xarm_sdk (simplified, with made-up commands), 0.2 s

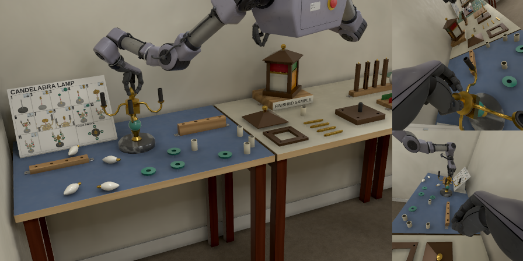R 394 -255 376, -21 25 -94, 66 75 5, 0, tips 15 41 124, 21 51 125, 5 49 125, -12 41 60, -27 39 55. L 588 306 252, 0 0 -100, -10 99 0, 22, tips 7 -23 124, 21 -55 121, 5 -66 125, -12 -43 56, -28 -40 51. Base. Camera -944 1233 831, 71 -58 -40, -65 -76 -5
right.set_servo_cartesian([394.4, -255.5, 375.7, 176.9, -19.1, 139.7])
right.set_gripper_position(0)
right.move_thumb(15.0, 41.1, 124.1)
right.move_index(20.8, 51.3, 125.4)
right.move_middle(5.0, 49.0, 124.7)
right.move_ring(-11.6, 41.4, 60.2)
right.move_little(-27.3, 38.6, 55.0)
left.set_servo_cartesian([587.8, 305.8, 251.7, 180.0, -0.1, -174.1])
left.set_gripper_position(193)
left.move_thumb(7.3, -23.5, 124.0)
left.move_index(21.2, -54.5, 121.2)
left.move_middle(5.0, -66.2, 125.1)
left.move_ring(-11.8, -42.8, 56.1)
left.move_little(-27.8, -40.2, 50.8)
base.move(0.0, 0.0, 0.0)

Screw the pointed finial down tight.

right.set_servo_cartesian([394.7, -255.8, 375.9, 177.0, -19.0, 139.7])
right.move_thumb(15.0, 44.1, 123.0)
right.move_index(20.8, 49.3, 124.5)
right.move_middle(5.0, 48.7, 123.9)
right.move_ring(-11.5, 41.4, 60.3)
right.move_little(-27.3, 38.6, 55.1)
left.set_servo_cartesian([588.7, 304.0, 252.4, 180.1, 0.0, -174.3])
left.set_gripper_position(244)
left.move_thumb(10.3, -22.5, 123.0)
left.move_index(22.2, -64.5, 123.2)
left.move_middle(5.0, -72.2, 125.1)
left.move_ring(-11.8, -41.9, 60.1)
left.move_little(-27.8, -39.2, 53.8)
